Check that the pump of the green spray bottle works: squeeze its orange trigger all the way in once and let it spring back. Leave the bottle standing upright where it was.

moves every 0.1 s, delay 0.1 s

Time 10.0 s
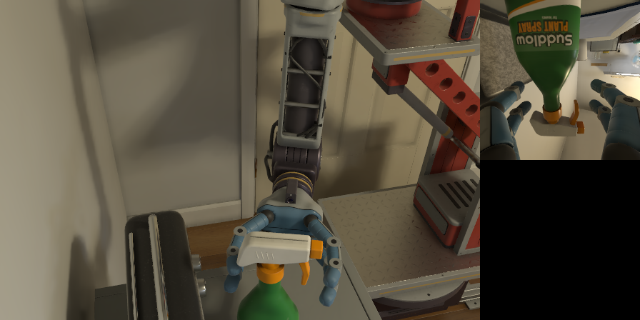C539 R511625348483500401599500483111t519433646i518559646m482560647r482440647e530532423

Rt500501500i500503500m500502500
Rt500503500
Rt500503500
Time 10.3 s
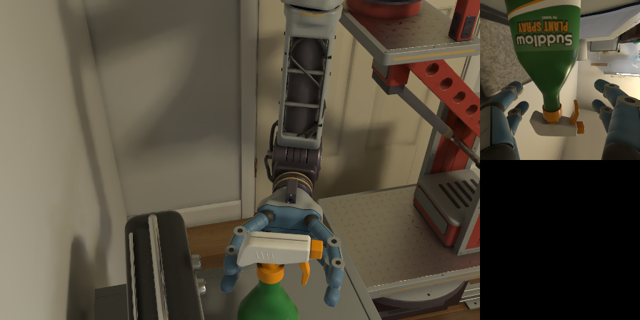C539 R511625348483500401599500483112t519435646i518562646m482562647r482438647e530532423

Rt500503500
R501500506t500503500
R503500516t500502500
R505500529
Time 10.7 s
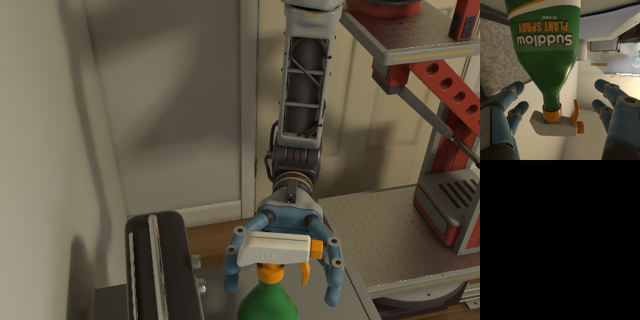C539 R512625348483500401599500483110t519437646i518562646m482562647r482438647e530532424

R506500539
R507500546
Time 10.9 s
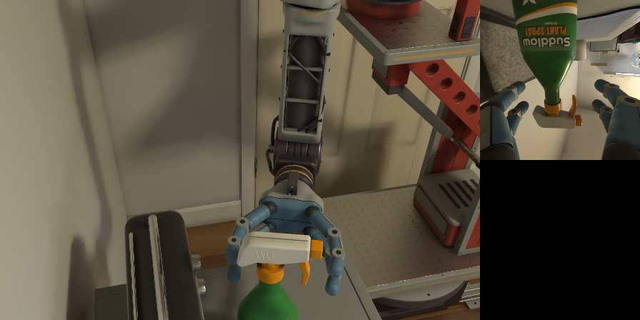C539 R513625354483501401599500483109t518438646i518562646m482562647r482438647e528531424

R508500549
R508500545
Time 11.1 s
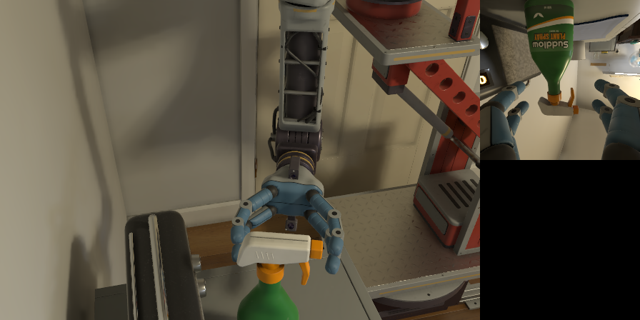C539 R514625365483501401599500483109t518438646i518562646m482562647r482438647e524530427

R506501537
R505501524
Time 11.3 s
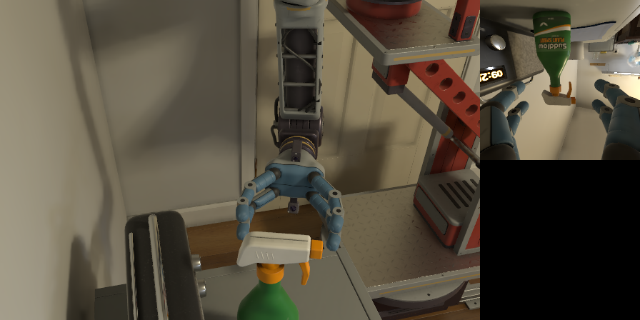C539 R515625372483501402598500483109t519438646i518562646m482562647r482438647e523530428

R502500511
hold
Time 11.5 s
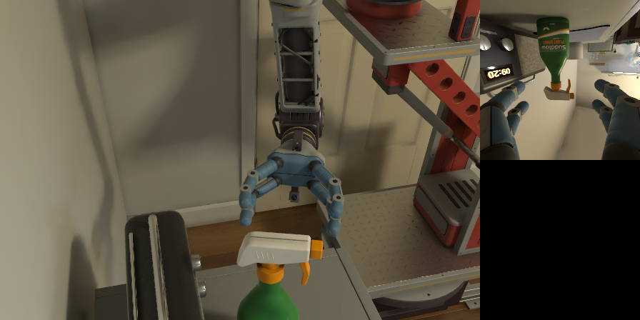C539 R517625378483501401599500483109t518438646i518562646m482562647r482438647e520531429

R500500500
hold
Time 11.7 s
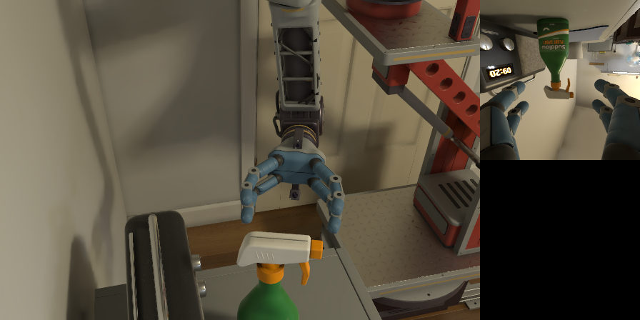C539 R517625378483500401599500483109t518438646i518562646m482562647r482438647e520531429

hold
hold
